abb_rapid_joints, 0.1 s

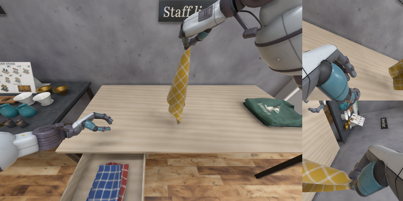R joints 98 49 -38 117 74 -78 -39, 711 -169 1359, 74 -11 -66, 14 99 -1, 0, tips 18 56 151, 31 65 156, 3 61 155. L joints 71 86 -80 124 -7 1 147, 562 253 966, 8 -87 -49, -100 -10 2, 30, tips 21 -33 153, 30 -83 154, 6 -84 154. Torso joints 484. Base. Head 0 40. Camera 198 0 1458, 77 0 -64, 0 -100 0
T_ROB_R: MoveAbsJ [97.6,48.6,-38.2,117.3,74.0,-78.1,-38.5], vmax, fine, tool0;
T_ROB_R: g_MoveTo 0.0;
T_ROB_R: Set_thumb [18.1,56.0,151.2];
T_ROB_R: Set_index [30.8,65.0,155.7];
T_ROB_R: Set_middle [3.0,61.2,155.1];
T_ROB_L: MoveAbsJ [70.6,86.4,-79.8,124.4,-7.2,1.4,147.3], vmax, fine, tool0;
T_ROB_L: g_MoveTo 30.0;
T_ROB_L: Set_thumb [21.1,-32.8,153.1];
T_ROB_L: Set_index [30.1,-83.1,154.5];
T_ROB_L: Set_middle [5.8,-83.5,154.3];
Set_torso [484.2];
Set_base [0.0,0.0,0.0];
Set_head [0.0,40.1];

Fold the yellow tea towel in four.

T_ROB_R: MoveAbsJ [98.8,48.5,-39.6,116.9,71.8,-78.2,-36.5], vmax, fine, tool0;
T_ROB_R: Set_thumb [26.6,88.9,134.1];
T_ROB_R: Set_index [27.4,34.0,140.6];
T_ROB_R: Set_middle [7.6,47.3,146.7];
T_ROB_L: MoveAbsJ [58.8,86.9,-68.0,124.9,-5.9,0.3,146.2], vmax, fine, tool0;
T_ROB_L: g_MoveTo 30.2;
T_ROB_L: Set_thumb [21.3,-32.7,153.2];
T_ROB_L: Set_index [30.0,-83.1,154.4];
T_ROB_L: Set_middle [5.8,-83.6,154.3];
Set_base [0.1,-0.1,0.0];
